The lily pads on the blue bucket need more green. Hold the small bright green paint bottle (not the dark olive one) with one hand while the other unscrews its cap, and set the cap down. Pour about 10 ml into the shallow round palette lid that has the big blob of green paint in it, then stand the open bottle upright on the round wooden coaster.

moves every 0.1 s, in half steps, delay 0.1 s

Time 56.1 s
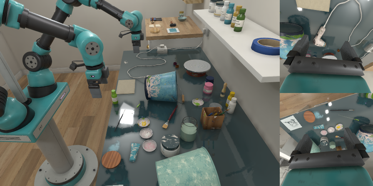C536 R453606406500600500508500600094 L492618536500600500509500600094

hold
R500502504500504500500 L493504494495494503500
R498506514500512500494 L482508486488486508500
R497508521500518500500 L474512481484480512500
R498508523500520500494 L468514478478478515500
R497508526500522500500 L466516474475474514500
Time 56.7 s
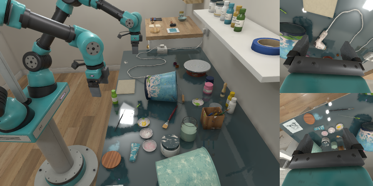C536 R453607409500600500518500598085 L488620533495599490498510600094

R497510528500524500497 L466514474475474514500
R497510528500524500500 L466514474476474515500
R497510528500524500496 L468514475476474515500
R496510529500524500500 L468514473476474515500
R496512529500524500497 L466514474476474515500
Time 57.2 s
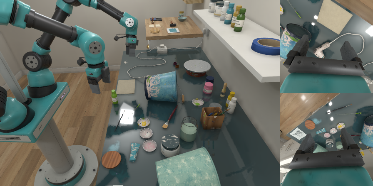C536 R452610417500600500539500592077 L479624526487593466471529591094

R497512528500524500500 L466514474476474515500
R497510528502524499496 L468514475476474515500
R496510529502524499500 L468514475476474515500
R496510529500524500497 L468512475475474514500
R497510528500524500500 L471512476475474514500
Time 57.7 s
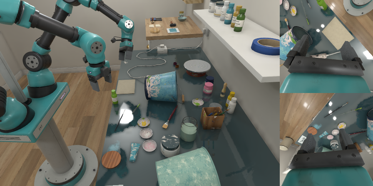C536 R451613424500600500559500581068 L470628519486581443446542573094

R497510528500524500496 L470512474476474515500
R497510528500524500500 L469512477478476515500
R496510529500524500497 L469512477478476515500
R496510529500524500500 L471514476475474514500
R497510528500524500496 L471514476475474514500
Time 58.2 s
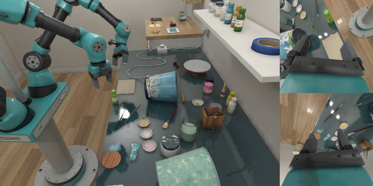C536 R450616432500600500576500565060 L462631512492565424425546547094

R497510528500524500500 L471512476476474515500
R496510529500524500497 L474514477476474515500
R496510529500524500500 L474514477476474515500
R497512528502524499500 L474516477476474515500
R497512528502524499500 L475516474475474514500
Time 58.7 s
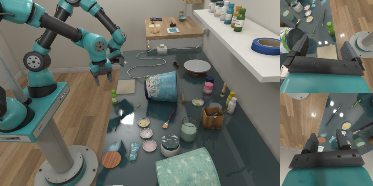C536 R449618440500600500589500546054 L454635506505546411411541517094

R497510528500524500500 L476516476477476513500
R496508529500524500500 L476518476476476515500
R497510528500524500497 L478518477476474515500
R497512528500524500500 L480520476476474515500
R496510529500524500500 L482520475477474513500
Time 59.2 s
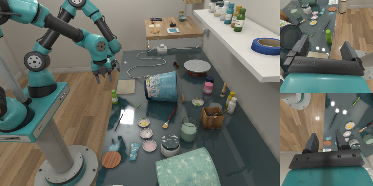C536 R448621447500600500597500524051 L448640499522527406405529486094

R496510529500524500500 L486522474475474514500
R497510528500524500500 L486524475476474515500
R497510528500524500500 L489524476478476515500
R496510529500524500500 L493526477477476513500
R497510528500524500500 L499526478479478512500
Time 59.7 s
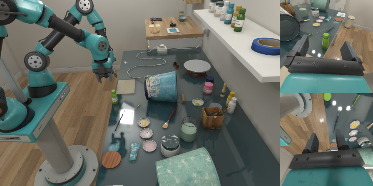C536 R448624455500600500600500502051 L444646492542511410409510459094

R497510526502524499500 L500524480485482509500
R496512529502524499500 L503524483490490507500
R496512529500524500500 L506522484
R497510528500524500500 L503516488
R498508523500522500500
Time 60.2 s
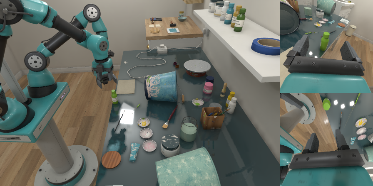C536 R447627462500600500598500479051 L445653487551505414414500449094

R497508521500518500500
R498506519500516500500
R500504513500512500500
R501502506
hold
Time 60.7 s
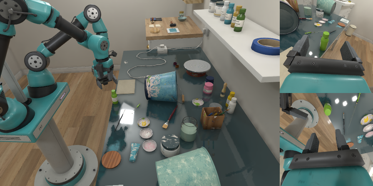C536 R446629467500600500594500465051 L445653487550506414414500449094

hold
R504514505 L507516488
R510526507500500500497 L517532475500498500495
R513534509 L521544464
R514536511500498500500 L521548459500500500495
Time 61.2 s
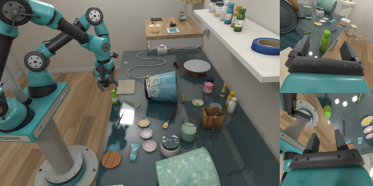C536 R448632468500600500594500465048 L447657483551506414414500449089

R514540511 L523544460
R514538511 L524536458500500500495
R513534509 L522524461
R513530509502498499500 L517514470500500500495
R511528508 L514508478
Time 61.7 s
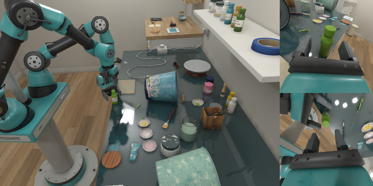C536 R451642471500600500594500466048 L453667472551505414414500449076

R508522507 L510504484500500500495
R504514505 L505502491
L501500497500500500495
hold
L501500502500500500495
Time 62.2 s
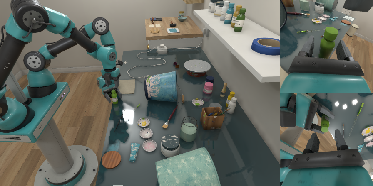C536 R453646472500600500594500466048 L455668469551505414414500449065

hold
L500500500500500500495
hold
L498500501500500500495
hold
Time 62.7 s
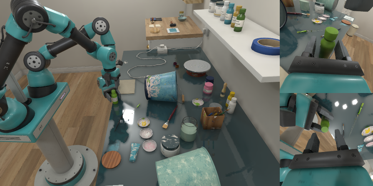C536 R453646472500600500594500466048 L455668470551505414414500449051

L500500500500500500495
hold
L500500500500500500495
L500500500
L500500500500500500495
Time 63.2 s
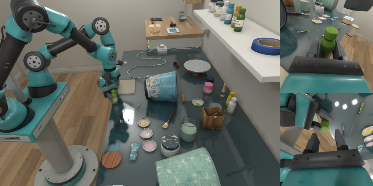C536 R453646472500600500594500466048 L455668470551505414414500449040

hold
L500500500500500500495
hold
hold
hold
R498520501 L500500500500500500495
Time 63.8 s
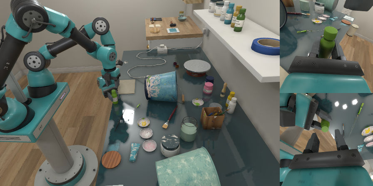C536 R453646472500600500594500466048 L455668470551505414414500449034

R495540503
R495548503
R497542504
R498534501
R498522501
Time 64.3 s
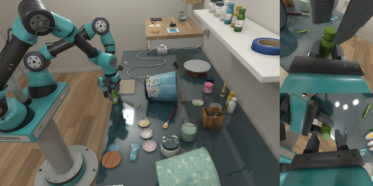C536 R452656473500600500594500466048 L455668470551505414414500449034

R500510500
hold
hold
R500500500500500500493
hold
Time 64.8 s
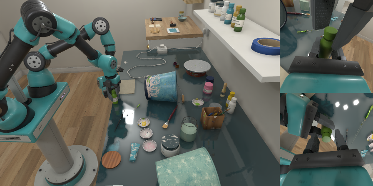C536 R452658473500600500594500466046 L455668470551505414414500449034

R500500500500500500493
hold
R500500500500500500493
hold
R500500500500500500493
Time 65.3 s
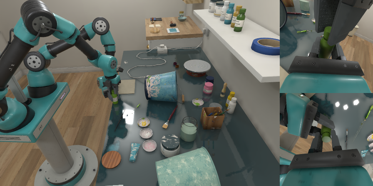C536 R452658473500600500594500466027 L455668470551505414414500449034

hold
R500500500500500500493
hold
R500500500500492500500
R500500500500456500500
R500500500500418500500
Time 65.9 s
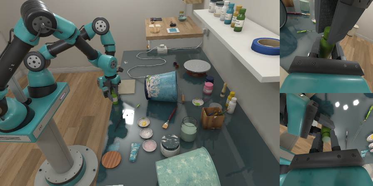C536 R452658473500600500595500468024 L455668470551505414414500449034

R500500500500400500500
R500500500498394501500
R500500500500394500500
R500500500500396500500
R500500500499396498500
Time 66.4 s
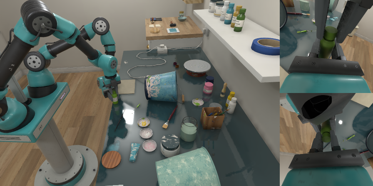C536 R452658473500600500585500553024 L455668470551505414414500449034

R501500502499396498500
R503500501499396498500
R503500501499394498500
R500500500499396498500
R501500502500394500500
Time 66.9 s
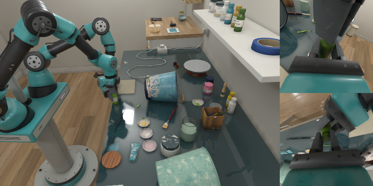C536 R452658473500600500504500600024 L455668470551505414414500449034

R501498502500396500500
R503498501501398497500
R501500502501396497500
R501500502500396500500
R501498502500396500500
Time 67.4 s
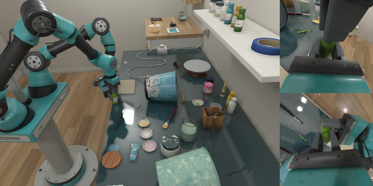C536 R452658473500600500419500559024 L455668470551505414414500449034

R501498502501396497500
R501498502501396497500
R501498502502394499500
R501500502502396499500
R501498502501396497500
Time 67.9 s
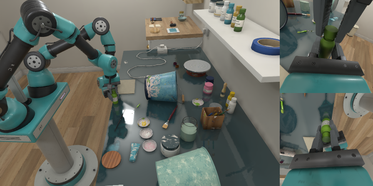C536 R452657473499600500406499466024 L455668470551505414414501449034

R501498502501394497500
R501498502502396499500
R501498502502396499500
R501498502502396499500
R500500500502396499500
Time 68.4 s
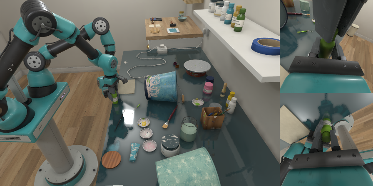C536 R452657473499600500475500403024 L455668470551505414414501449034

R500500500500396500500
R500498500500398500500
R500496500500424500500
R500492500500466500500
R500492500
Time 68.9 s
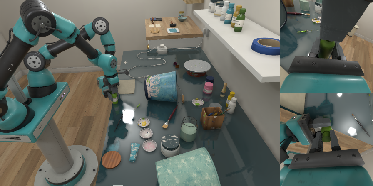C536 R452657473500600500561500420024 L455668470551505414414500449034

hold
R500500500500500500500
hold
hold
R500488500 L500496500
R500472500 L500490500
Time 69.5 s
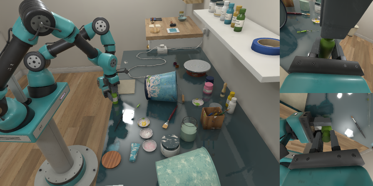C536 R452656473500600500564500423024 L455668470551505414414500449034

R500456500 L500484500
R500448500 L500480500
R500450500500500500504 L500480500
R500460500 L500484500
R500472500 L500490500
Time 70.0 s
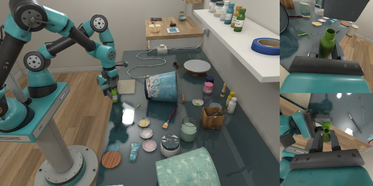C536 R452644473500600500563500423025 L455663470551505414414500449034

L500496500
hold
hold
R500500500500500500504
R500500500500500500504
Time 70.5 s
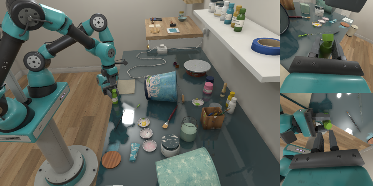C536 R452641473500600500564500423017 L455662470551505414414500449035

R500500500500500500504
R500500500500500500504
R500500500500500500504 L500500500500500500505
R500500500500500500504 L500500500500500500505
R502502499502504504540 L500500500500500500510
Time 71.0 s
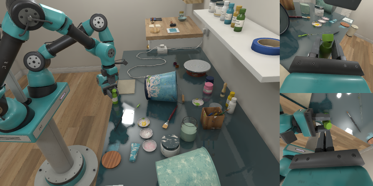C536 R452641473500600500564500423000 L455662470551505414414500449034

R503504496502512510540
R504506494505522515540
R504508494505526520540
R506508493506528522540 L500502500
R506506493506528522540 L500510500
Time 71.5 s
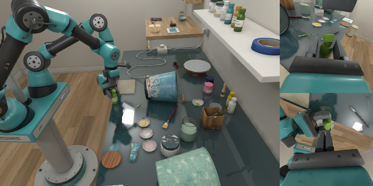C536 R453643472488599504549510414007 L455662470551505414414500449044

R506506493506528522535 L500516500
R506508493506528522500 L500520500
R506508493506530522500 L500518500
R507508492506530522500 L500516500
R508506494506528522500 L500512500500500500495
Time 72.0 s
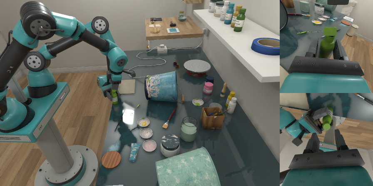C536 R454645470471594516520522405047 L455667470551505414414500449044

R508506494506528522500
R506506495506528522500
R507506492507530521500 L500500500500500500495
R508506494507528521500
R506506495505524520500 L500500500500500500495
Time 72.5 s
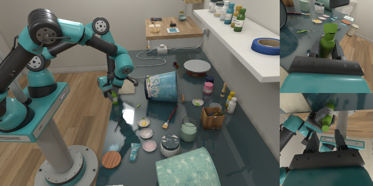C536 R456646468459586531489529405047 L455668470551505414414500449035

R505506497503522516500
R505504497503518512500
R504502498503510507500
R501500497502504504500
hold
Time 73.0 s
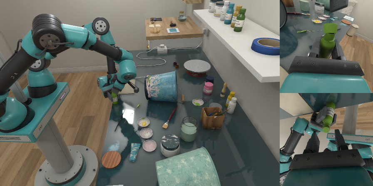C536 R458647468455579540471530409047 L455668470551505414414500449034

hold
hold
hold
hold
hold
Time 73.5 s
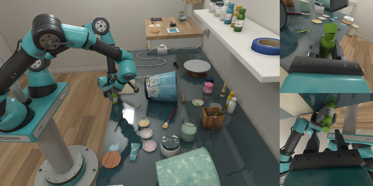C536 R458647468455579540471530409047 L455668470551505414414500449034

R489514510497502495500
R480528518495502489495
R479534521495502489500
R482532517497502493494
R486524513
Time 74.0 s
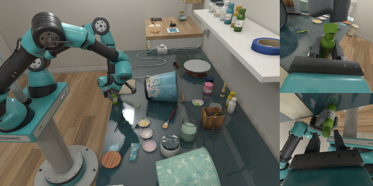C536 R454653471460583539471529409040 L455668470551505414414500449034

R491518509
R495510504
hold
hold
R500500500500500500494
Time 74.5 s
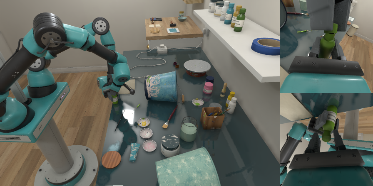C536 R452656473461584538471529409040 L455668470551505414414500449034

hold
R500500500500500500494
hold
R499500498500500500494
hold
